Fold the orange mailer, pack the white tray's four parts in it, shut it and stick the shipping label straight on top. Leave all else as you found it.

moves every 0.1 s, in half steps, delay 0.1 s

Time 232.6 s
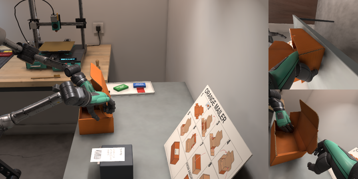C525 R468646513520595524560469574034t515523624i521572625m504571625r487572622l473574609e368631466 L459672580573567514495485599003t516466623i522447625m504449624r488452621l472450609e358626646

R468508521491526508500
R455510533488544511500i501498500
R458506543493560509500 L499526507
R471502549499568502500e465542541
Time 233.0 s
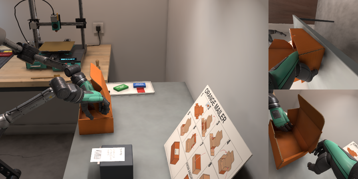C525 R460647518519597513579477556034t515523624i521572625m504571625r487572622l473574609e361636466 L459672580573567514495485599003t516466623i522447625m504449624r488452621l472450609e358626646

R482500552503572493500
R495498557505568481500
R507498562505562471500
R520500565504550463500i500501501e484524564
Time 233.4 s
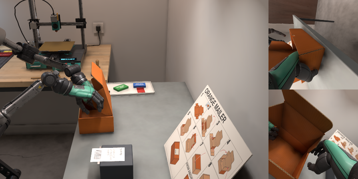C525 R458646526531595506593468518033t515523624i521570625m504571625r487572622l473574609e356643476 L459672580573567514495485599003t517466623i522447625m504449624r488452621l472450609e358626646

R530502565501540457500e502506540
R539504560498528458500e519494521
R547506553497516459500e531486512
R550512543497508465500e537480504
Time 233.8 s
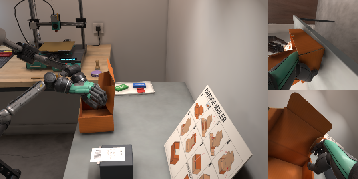C525 R466646539560580495580440494033t515523624i521570626m504571625r487572622l473574609e357644486 L459672580573567513495486599003t517466624i522447625m504449624r488452621l472450609e357626646

R550512530497502472500i501502500e538478500
R539510516498500480500e528482497
R521508506i501504500e515490497
hold
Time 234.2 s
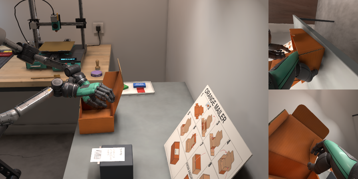C525 R473647543571570493570429493032t515523624i521569625m504571625r487572622l473574609e362641486 L459672580573567514495485599003t517466624i522447625m504449624r488452621l472450609e358626646

R506502502i500504500
Ri500504501
R507502501i500504501
R510502500
R512502502i500504501
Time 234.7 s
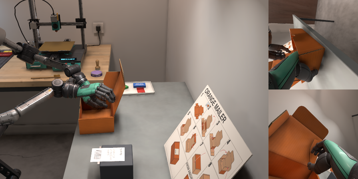C525 R473647543571570494570429494033t515523624i521570625m504571625r487572622l473574609e363641486 L459672580573567514495485599003t517466624i522447625m504449624r488452621l472450609e358626646

hold
hold
Ri500504500
R487502497501498508500
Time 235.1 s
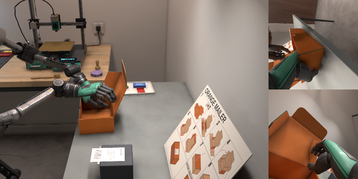C525 R474647543571570494570429494033t515523624i521571626m504571625r487572622l473574609e363640486 L459672580573567514495485599003t517466624i522447625m504449624r488452621l472450609e358626646

R453500488501496521500
R421494480502490530500
R398488480501486531500e460510438
R409464489500484528500i500500501
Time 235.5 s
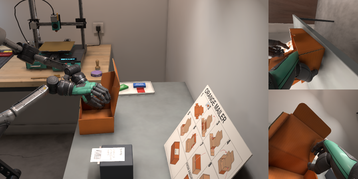C525 R462646540561579498579439496035t515523624i521574625m504571625r487572622l473574609e357643478 L459672580573567514495485599003t516466624i522447625m504449624r488452621l472450609e358626646

R441430504498484524500i500498500
R479398517499486517500i500497500
R507384523498488509500e565464524
R522380527498490506500e575456534
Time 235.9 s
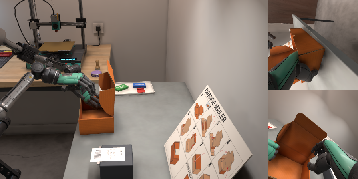C525 R451634540550586502586450504034t515523624i521573626m504571625r487572622l473574609e360641476 L459672580573567514495485599003t516466624i522447625m504449624r488452621l472450609e358626646

R527378524499490504500e576448540
R522404520e559456535
R513450510500496503500
R506490505
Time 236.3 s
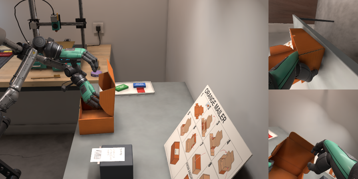C525 R454609545547588505587452510034t515523624i521572626m504571625r487572622l473574609e375630483 L459672580573567514495485599003t516466624i522447625m504449624r488452621l472450609e358626646

R504502501500500500500
hold
hold
R536478500499502489500
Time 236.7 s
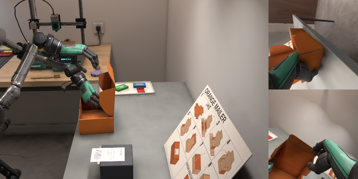C525 R454608545547588505588453510034t515523624i521572626m504571625r487572622l473574609e375630483 L459672580573567514495485599003t516466624i522447625m504449624r488452621l472450609e358626646

R565458498497502478500
R577472500499502479500
R569504504498500486500
R557530505t500499500
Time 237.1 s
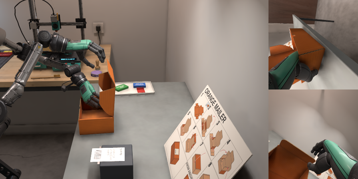C525 R466603545557582504582443510034t515523624i521572626m504571625r487572622l473574609e378627484 L459672580573567514495485599003t516466624i522447625m504449624r488452621l472450609e358626646

R546542506500500497500
R536550506
R526550506
R517534504
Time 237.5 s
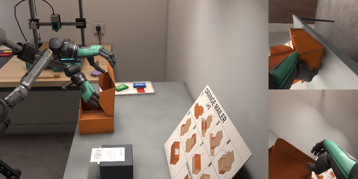C525 R473609546559581503580441510034t515522624i521572626m504571625r487572622l473574609e378628485 L459672580573567514495485599003t516466624i522447625m504449624r488452621l472450609e358626646

hold
hold
hold
Rt500505500i500493500m500495500r500495500l500495500
R504502501500500500500
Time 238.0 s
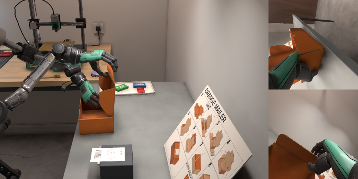C525 R475613546559581504580441510032t515523624i521570626m504570625r487570622l473572609e377629485 L459672580573567514495485599003t516466624i522447625m504449624r488452621l472450609e358626646

Ri500493499m500495500r500495500l500495500
Rt500504500i500493499m500495500r500495500l500495500
Rt500504500i500494500m500495500r500495500l500495500
Rt500504500m500495500r500495500l500495500
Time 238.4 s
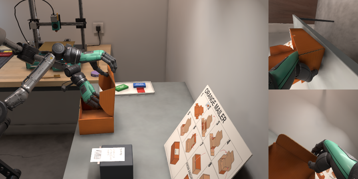C525 R475613546559581504580441510018t515529624i521561625m504563625r487563622l473565609e377629485 L459672580573567514495485599003t516466624i522447625m504449624r488452621l472450609e358626646

Rt500504500i500495500m500495500r500495500l500495500
Rt500504500i500494500m500495500r500495500l500495500
Rt500504500i500494500m500494500r500495500l500495500
Rt500504500i500494500m500494500r500495500l500495500
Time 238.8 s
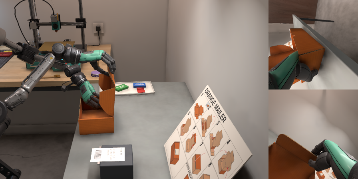C525 R475613546559581504580441510008t515533624i521555626m504557626r487558622l473560609e377629485 L459672580573567514495485599003t516466624i522447625m504449624r488452621l472450609e358626646

Rt500504500m500494500r500495500l500495500
Rt500504500r500495500l500495500
Rt500501500i500497499m500499499r500496500l500496500
Rt502515494i499490496m501496497r500494500l500495500
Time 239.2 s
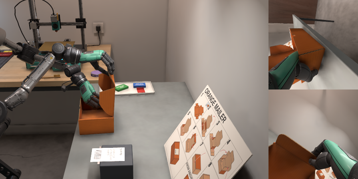C525 R475613546559581504580441510001t515535625i521551626m504551626r487552622l472554610e377629485 L459672580573567514495485599003t516466624i522447625m504449624r488452621l472450609e358626646

Rt504530486i498483493m501493496r501495498l501498499
Rt506539478i498479489m501490494r502493497l501497499
Rm501491495r502493497
Rt505539478i497479489m501490495r501494497l501498499
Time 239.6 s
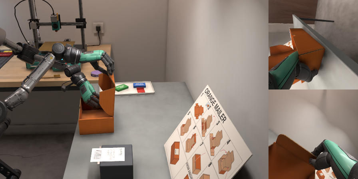C525 R475613546559581504580441510000t515537624i521549625m504550624r487550622l472552609e377629485 L459672580573567514495485599003t516466624i522447625m504449624r488452621l472450609e358626646

Rt505538479
Rr501493497
R497508500502502488500
R483522499505502468500
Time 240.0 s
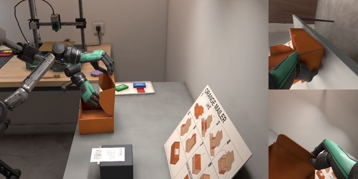C525 R475613546559581504580441510000t515537624i521549625m506549625r487550622l473552609e377629485 L459672580573567514495485599003t516466624i522447625m504449624r488452621l472450609e358626646

R473536499509502451500e430556469
R474546500508502445500
R485556503508500445500r502492496
R496568505506500448500e442540502
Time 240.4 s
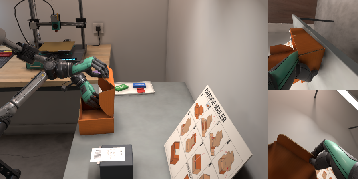C525 R470618545586551506551414506000t515538624i521549625m506550625r486550622l473551609e361640480 L459672580573567515494485599003t516466624i522447625m504449624r488452621l472450609e358626646

R509574507505500455500e476516501
R527574508504500463500e507498508
R531566509504498475500i497477488r502493497e519492515
R522552510502498491500e511496512
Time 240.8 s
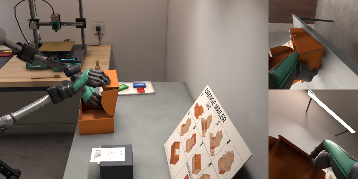C525 R472625545597525507525403503000t515538624i521551626m506552625r486550623l473550608e359642481 L459672580573567515494485599003t516466624i522447625m504449624r488452621l472450609e358626646

R511538509500498503500e501502506
R504530508
hold
hold
hold
